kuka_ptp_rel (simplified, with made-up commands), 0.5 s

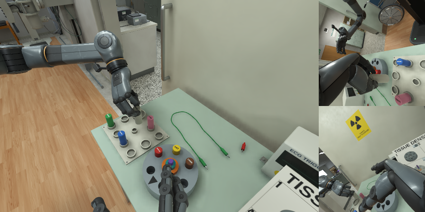R joints -5 36 4 120 -92 44 -151, 492 -120 280, 11 95 -29, 99 -9 11, 96, tips 17 -13 122, 29 106 123, 6 107 125, -18 107 121. L joints 39 61 -35 85 -69 72 71, 572 173 177, 43 -20 -88, 44 90 1, 18, tips 16 -28 123, 25 -62 124, 6 -63 125, -13 -42 57. Torso joints 716. Base. Camera 489 -230 554, 29 68 -67, 91 -41 -2

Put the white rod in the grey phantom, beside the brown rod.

R: PTP_REL {A1 -0.04, A2 -0.04, A3 -0.03, A4 -0.02, A5 0.01, A6 -0.02, A7 -0.08}
L: PTP_REL {A1 12.59, A2 -16.08, A3 -7.46, A4 -10.07, A5 -6.60, A6 0.48, A7 3.73}
L: GRIP(3.3)
